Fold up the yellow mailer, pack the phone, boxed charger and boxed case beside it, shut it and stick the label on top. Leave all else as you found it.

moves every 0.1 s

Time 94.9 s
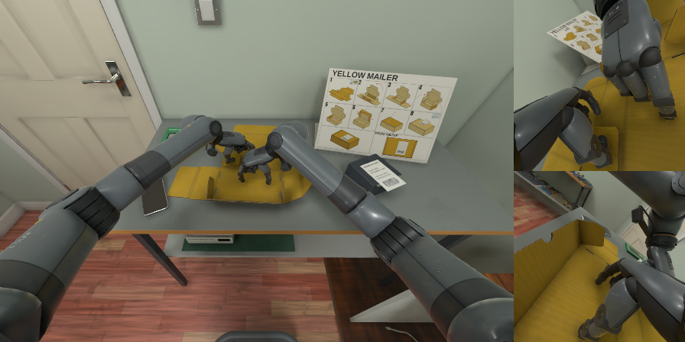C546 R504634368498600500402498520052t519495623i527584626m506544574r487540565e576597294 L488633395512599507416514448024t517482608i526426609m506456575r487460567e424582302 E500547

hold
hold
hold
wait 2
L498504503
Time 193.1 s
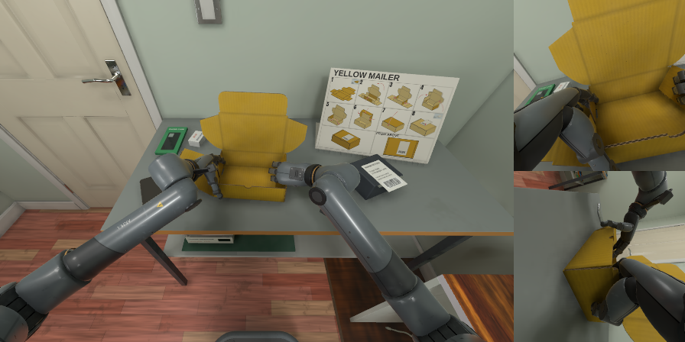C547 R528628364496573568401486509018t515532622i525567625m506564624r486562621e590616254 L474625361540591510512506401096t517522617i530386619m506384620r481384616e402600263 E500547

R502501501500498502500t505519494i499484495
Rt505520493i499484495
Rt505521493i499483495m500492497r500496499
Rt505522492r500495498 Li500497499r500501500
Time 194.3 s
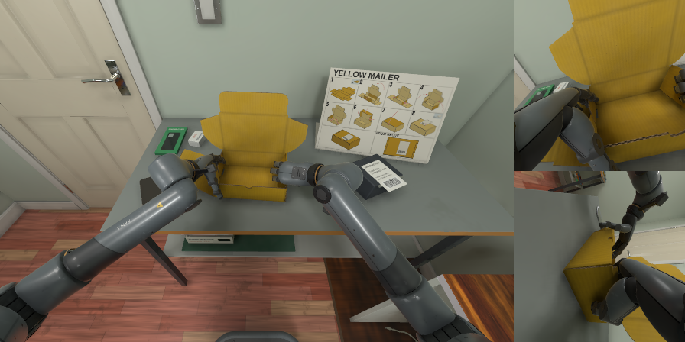C547 R529628364494573568401485507015t516533622i525564624m506563624r486560621e591615254 L474625361540591510512506401096t517522617i530385618m506384619r481384616e401600263 E500547

hold
hold
R501499500
R501498500
hold
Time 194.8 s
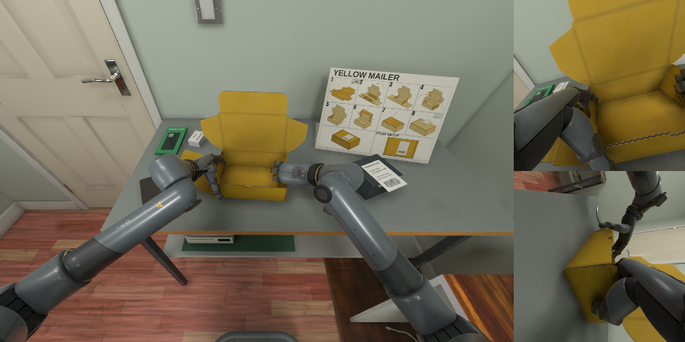C547 R529627364494573568401485507014t516533622i525564624m506563624r486560621e591615254 L474625361541591510512506401096t517522617i530385618m506384619r481384616e401600263 E500547

Rt507524491i499483494m500490496
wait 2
R500503500t506519494i499488496m500492496r500497499
R500507500t505515496i500491497m500493497r500498499
R500509500t505512497i500492498m500494497 Lr500501500
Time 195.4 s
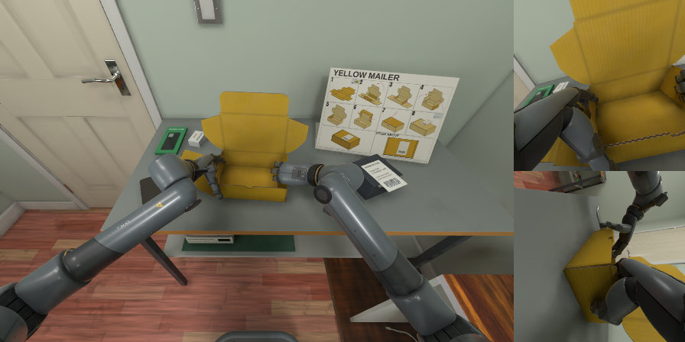C547 R529628364494573568401485507015t517532622i525564624m506562624r486560621e591615254 L474625361541591510511506401096t517522617i530385618m506384619r481384616e401600263 E500547

R500512500t504510497i500493498m500495497r500499500
R500516501t505508498m500496498
R500518500499500500500i500495498
R500517500t504507499i500497499m500497499 Lr500499500
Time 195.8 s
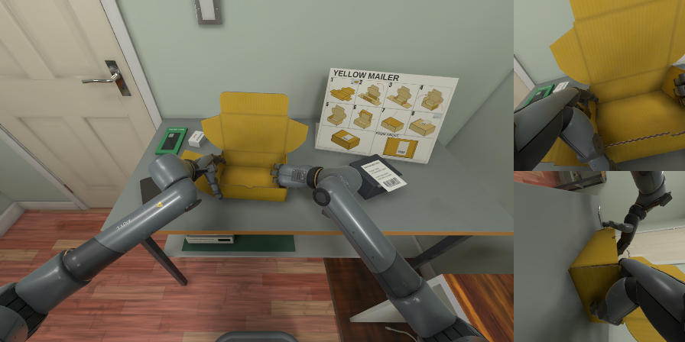C546 R529630364494572569402484507014t517531622i525562623m506561623r486561621e591616253 L474625362541591510511505401096t517522617i530385618m506384619r481385616e401600263 E500547

R500517500t501508498m500500501
R501519500t501508498
R501520500t501508498 Li500497499
hold
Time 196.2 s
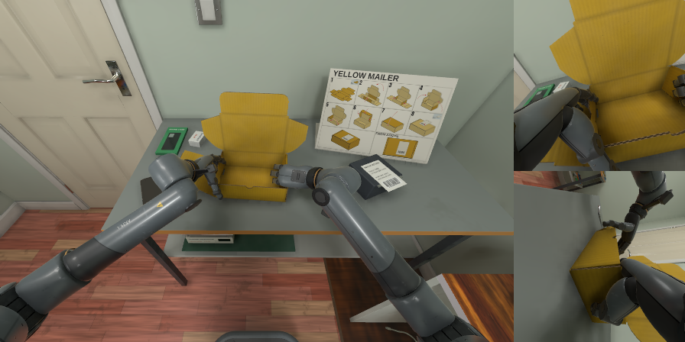C546 R529631364494573568402484508015t515531622i525562623m506562624r486561621e591615254 L474625362541591510512505401096t517522617i530384618m506384619r481384616e402600264 E500547

hold
Rt503507499i500499500 Li500498499m500509501
Li500499499
hold
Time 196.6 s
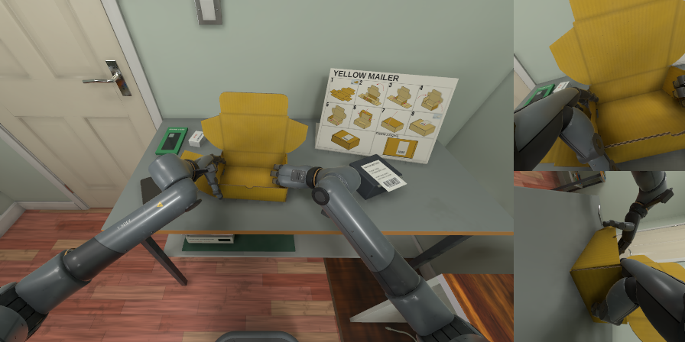C546 R529631364494574567402484509014t514531623i525561623m506562624r486561621e591615254 L474625362541591510512505401096t517522617i530385618m506385619r481384616e402600264 E500547

Rt503506499
R501515502t503505499m500501500 Li500497498m500507502
R501513502t503504499i500501500
R501511502r500499500
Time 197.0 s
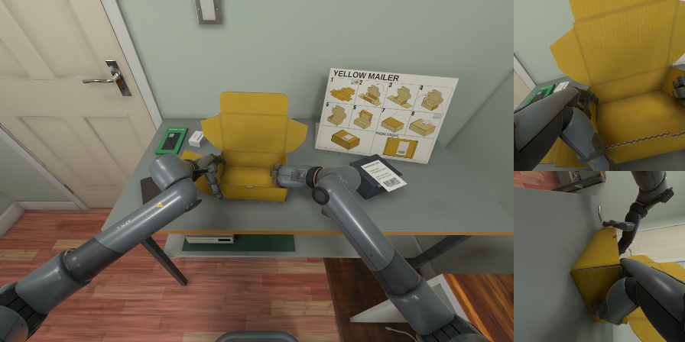C546 R529631364494574566402485508015t515531623i525561623m506562624r486561621e591615255 L474625362540591510512506401096t517522617i530386619m506385619r481384616e402600264 E500547

R501510501t503503499
R501511501 Li500496498m500506503
R501514501t502504499i500499500m500499500e496504493
R501516501
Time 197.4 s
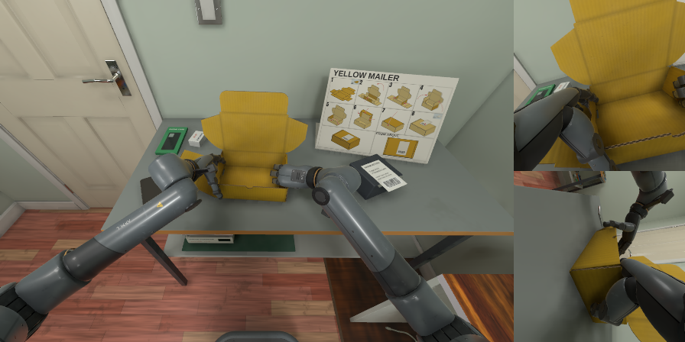C546 R529631364494574567402484508016t515530623i525562624m506563624r486561621e591616254 L474625362540591510512506401096t517522617i530385618m506385619r481384616e402600264 E500547

R501518501 Lt500499500
Lm500506502
R502519501
Lt500501500
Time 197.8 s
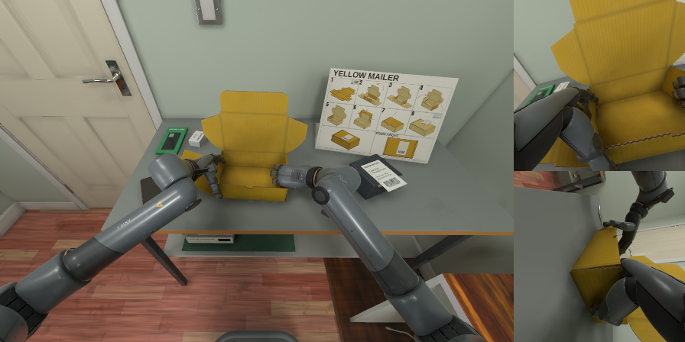C546 R529632364494574567402484508016t515530623i525562624m506562624r486561621e590616254 L474625362540591510512506401096t517521617i530385618m506384619r481384616e402600264 E500547

Lt500501500
hold
hold
hold
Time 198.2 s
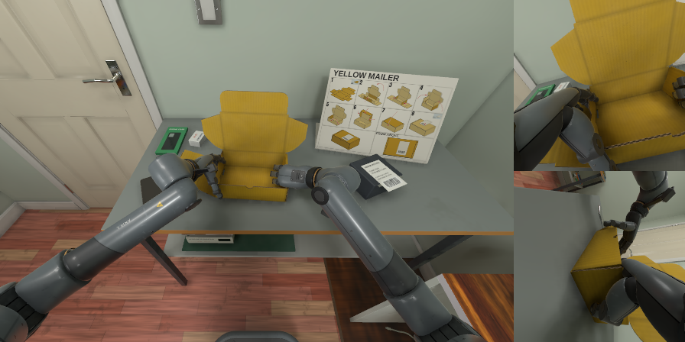C546 R529632364494575566402485509016t515530623i525562624m506562624r486561621e590616254 L474625362540591510512506401096t517522617i530385618m506384619r481384616e402600264 E500547

R502517502
R502515503t502507499i500498500r500498499
R505509509502494499500t503517495i499493498m500497499r500497499
R508502515501490499500t505527490i499488496m500494498r500496498
